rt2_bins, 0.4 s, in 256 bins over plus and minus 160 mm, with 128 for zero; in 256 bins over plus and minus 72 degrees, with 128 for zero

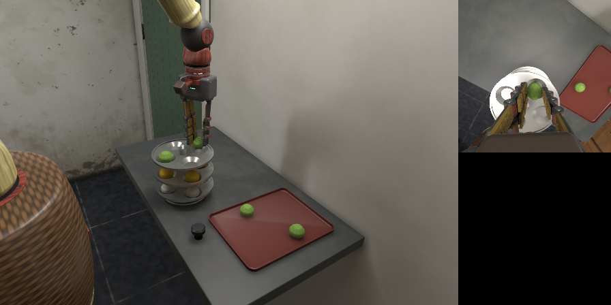R 546 12 938, -1 -1 -100, 42 -91 1, 30. Base. Camera 88 -620 1323, 59 64 -49, 75 -66 4

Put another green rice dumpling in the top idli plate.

0 127 128 123 128 128 128 201 128 128 128
